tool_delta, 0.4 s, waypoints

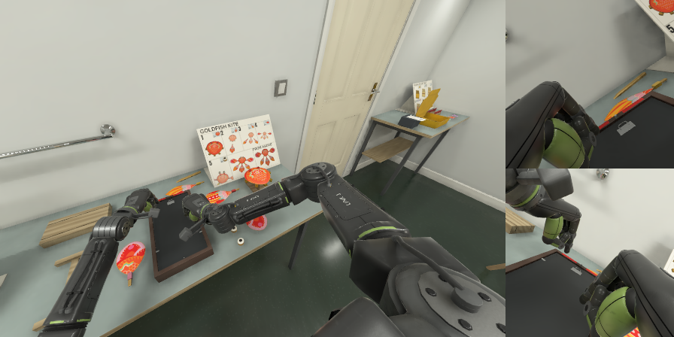R -249 524 407, -48 85 24, -57 -50 65, 0, tips 21 44 80, 18 47 124, 6 43 75, -10 40 66, -22 39 59. L -392 524 462, 4 85 53, 27 50 -82, 0, tips 21 -45 80, 17 -48 125, 6 -43 74, -10 -40 66, -22 -38 60. Base. Camera 604, 0 60 80, 100 0 0

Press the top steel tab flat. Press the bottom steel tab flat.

R553423465497488497500t500500499i499500500m500499501r500500500l500500500 L515467521504487503500t500500500i500499501m500500500r500500500l500500500 B500500500
